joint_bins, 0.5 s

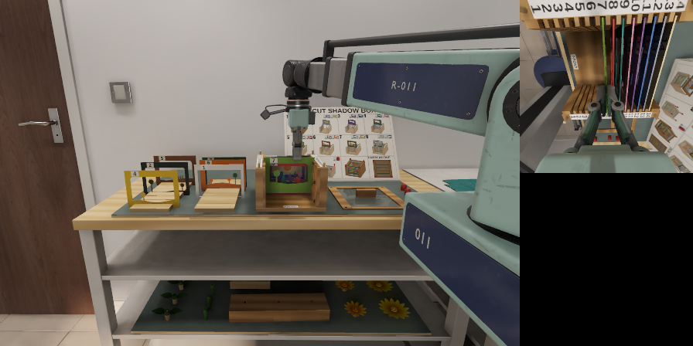R joints 69 97 60 60 0 -97 -67, 254 -538 947, 0 0 -100, -3 -100 0, 1. Torso joints 612. Base. Camera 371 268 1108, -1 -97 -25, -100 1 -1

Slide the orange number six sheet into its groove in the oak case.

127 130 129 129 128 126 129 56 128 128 128 128
